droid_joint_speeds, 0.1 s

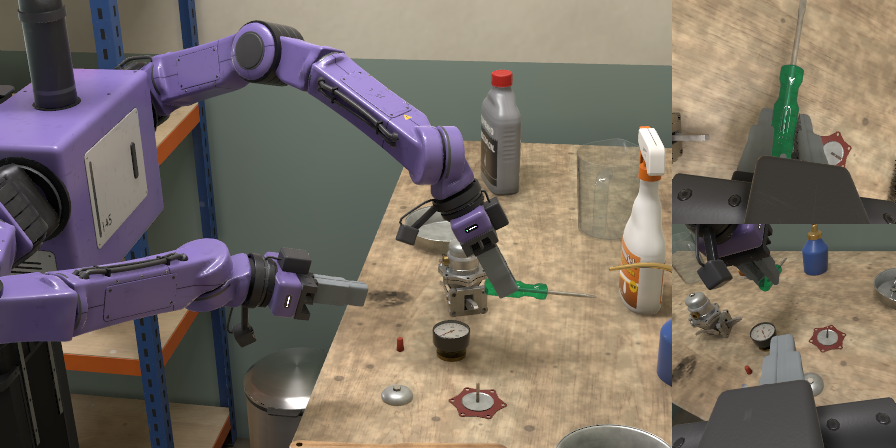R joints 121 74 46 139 -4 39 -100, 515 -152 159, 84 45 -31, 47 -88 0, 0. L joints 118 -14 31 50 -25 -55 70, 699 -24 120, 47 -5 -88, 17 -97 15, 22. Torso joints 763. Camera 789 -1416 878, -21 88 -43, 98 21 -4

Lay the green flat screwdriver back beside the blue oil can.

[0.00, 0.01, 0.00, 0.00, 0.00, -0.01, 0.00, 1.00, -0.49, -0.21, -0.24, -0.44, -0.32, 0.21, -0.38, 1.00, 0.000]
